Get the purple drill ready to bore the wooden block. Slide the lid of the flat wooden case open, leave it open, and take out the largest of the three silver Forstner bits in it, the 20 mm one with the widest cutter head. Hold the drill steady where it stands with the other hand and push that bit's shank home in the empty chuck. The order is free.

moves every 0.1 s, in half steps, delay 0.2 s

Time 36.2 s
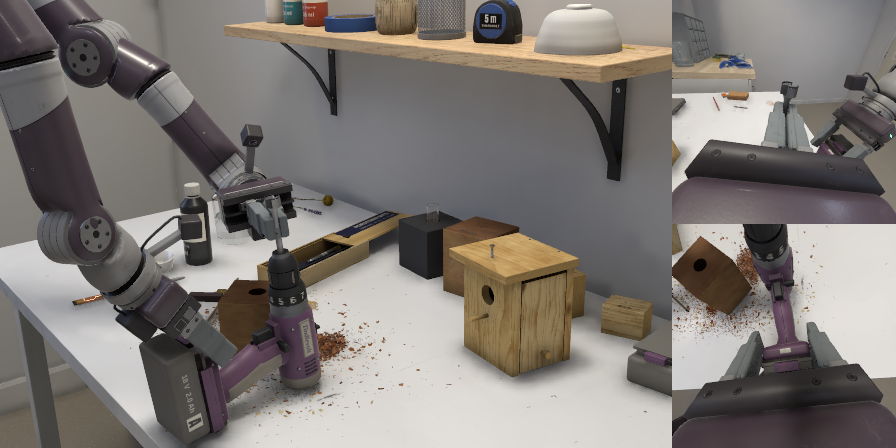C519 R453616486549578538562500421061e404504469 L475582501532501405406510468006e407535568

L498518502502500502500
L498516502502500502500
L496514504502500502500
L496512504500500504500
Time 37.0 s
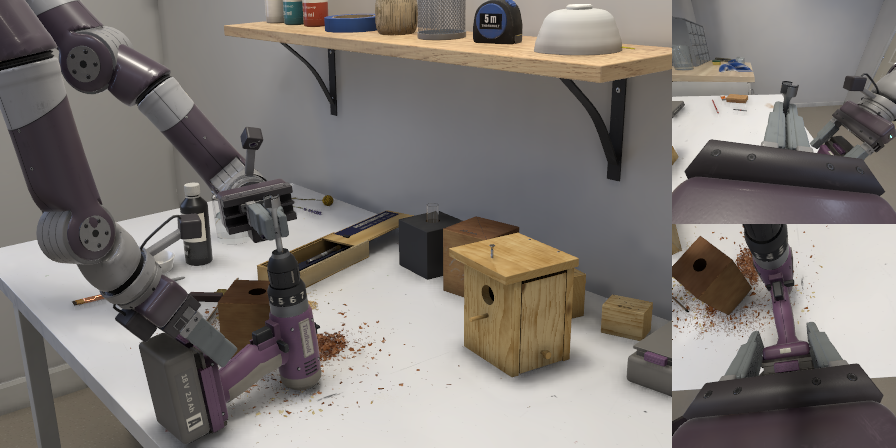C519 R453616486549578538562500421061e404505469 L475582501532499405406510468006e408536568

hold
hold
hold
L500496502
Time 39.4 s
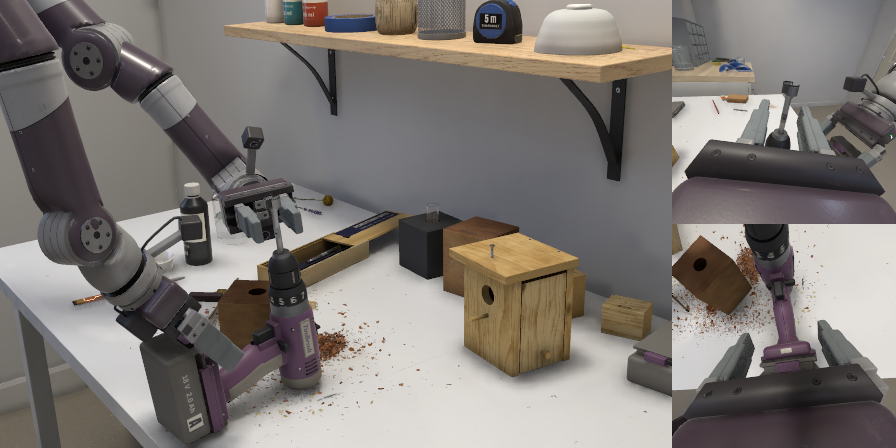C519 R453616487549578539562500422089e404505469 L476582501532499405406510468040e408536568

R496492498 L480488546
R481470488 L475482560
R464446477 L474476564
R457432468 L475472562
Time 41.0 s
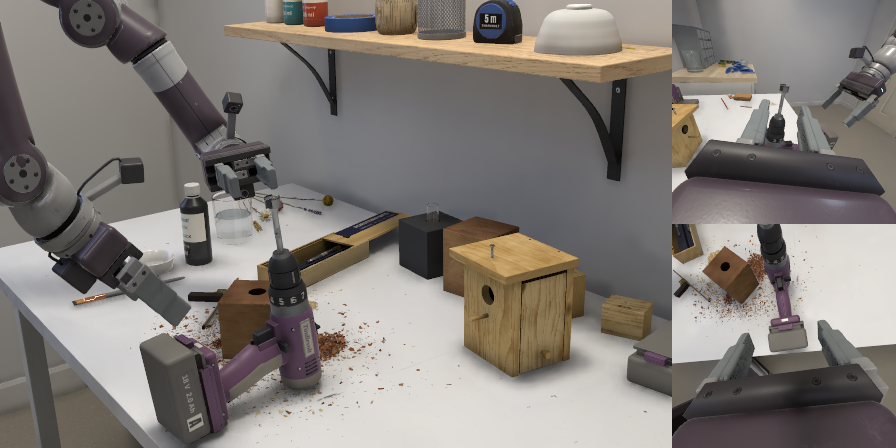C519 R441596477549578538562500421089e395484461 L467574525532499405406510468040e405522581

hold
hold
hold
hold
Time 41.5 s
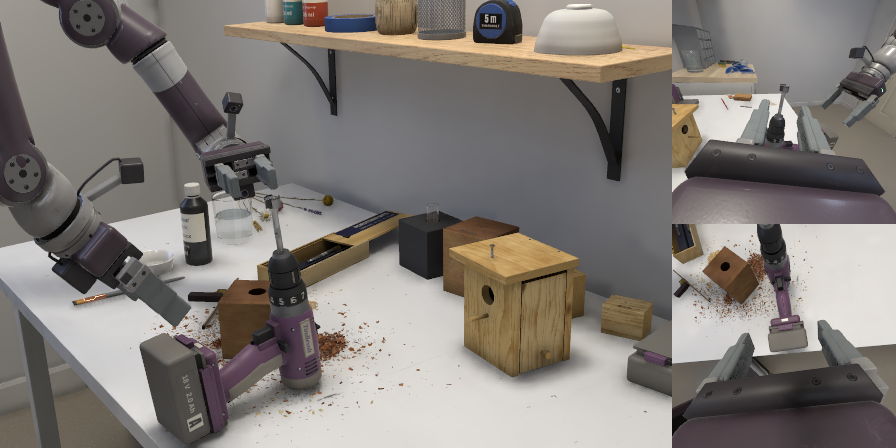C519 R441596477549578538562500421089e395484461 L467574525532499405406510468040e405522581

done
